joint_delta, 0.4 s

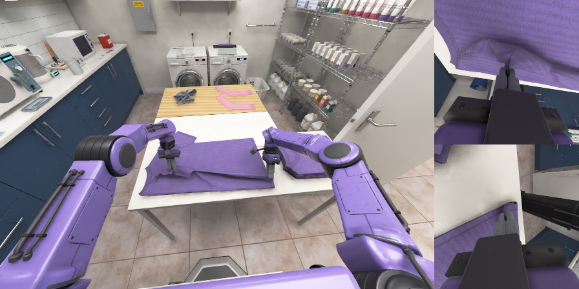R joints 90 29 48 53 91 112 -114, 502 -318 867, -57 0 -82, -82 -1 57, 4. L joints 104 -5 4 50 26 -89 33, 569 182 903, -36 0 -93, 1 -100 0, 7. Torso joints 811. Base. Camera 130 -7 1526, 68 -6 -73, -9 -100 0

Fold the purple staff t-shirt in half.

R529529498559494496524497 L614505512638513484512501 B500500500
